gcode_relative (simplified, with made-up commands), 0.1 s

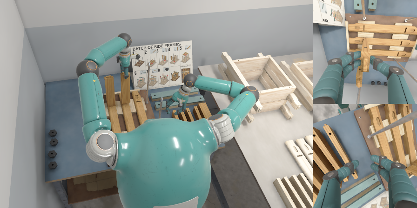R 366 -175 170, -6 32 -95, 35 90 28, 27, tips 0 -23 145, 12 21 147, -12 21 147. L 567 57 309, 1 0 -100, -100 0 -1, 13, tips 0 16 145, 12 -14 146, -12 -14 146. Base. Camera -523 226 1360, 62 -21 -76, -25 -97 7

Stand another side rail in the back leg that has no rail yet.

T1 G91 G1 X-5.8 Y-13.8 Z-12.6 A-4.5 B-1.6 C4.9 S27.0
T2 G91 G1 X3.2 Y0.9 Z-0.5 A0.0 B0.0 C0.0 S0.0
